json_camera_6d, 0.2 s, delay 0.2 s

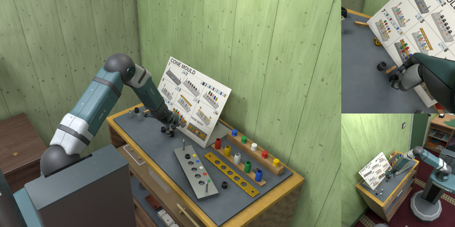R 4 88 1577, 1 80 60, 54 -51 66, 10, tips 15 30 125, 15 65 126, 7 44 74. Base. Camera 1918, -1 -80 -60
{"arm": {"position": [0.004, 0.088, 1.577], "rotation": [-0.839, -0.319, 0.440, 0.543, -0.512, 0.665], "gripper": 0.010, "thumb": [0.015, 0.030, 0.125], "index": [0.015, 0.065, 0.126], "middle": [0.007, 0.044, 0.074]}, "base": [0.000, 0.000, 0.000]}

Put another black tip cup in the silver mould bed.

{"arm": {"position": [0.006, 0.073, 1.559], "rotation": [-0.835, -0.323, 0.446, 0.551, -0.509, 0.661], "gripper": 0.000, "thumb": [0.016, 0.045, 0.120], "index": [0.017, 0.050, 0.121], "middle": [0.007, 0.044, 0.070]}, "base": [0.000, 0.000, 0.000]}
